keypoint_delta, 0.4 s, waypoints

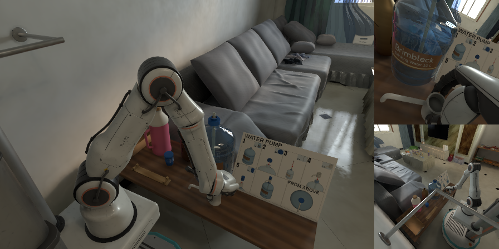R 93 839 695, -15 98 15, 68 -1 73, 47, tips 22 31 176, 34 99 178, 8 100 177, -14 60 80, -31 59 73. Camera 1415, -2 54 84, 100 5 0

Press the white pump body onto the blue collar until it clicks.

R508358525514499483459500484t504542486i497477494m500478492r500501500l501500500
